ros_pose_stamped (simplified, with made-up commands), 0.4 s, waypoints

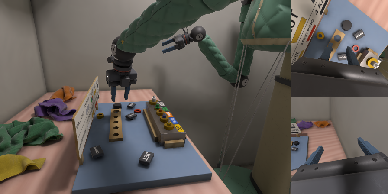R 595 -126 300, 93 -6 -37, 7 -94 34, 110. L 762 307 107, 18 -26 -95, -82 -58 0, 45. Camera 577 941 322, 11 -94 -31, -99 -12 1
right_pose: {position: {x: 0.5947, y: -0.1260, z: 0.2999}, orientation: {x: 0.818, y: 0.125, z: 0.548, w: 0.122}}
right_gripper: {position: 0.1100}
left_pose: {position: {x: 0.7618, y: 0.3067, z: 0.1071}, orientation: {x: 0.876, y: -0.455, z: 0.144, w: 0.075}}
left_gripper: {position: 0.0445}

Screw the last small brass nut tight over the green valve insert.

right_pose: {position: {x: 0.5948, y: -0.1261, z: 0.2998}, orientation: {x: 0.818, y: 0.125, z: 0.548, w: 0.122}}
left_pose: {position: {x: 0.7916, y: 0.3177, z: 0.0913}, orientation: {x: 0.969, y: -0.137, z: 0.205, w: 0.027}}
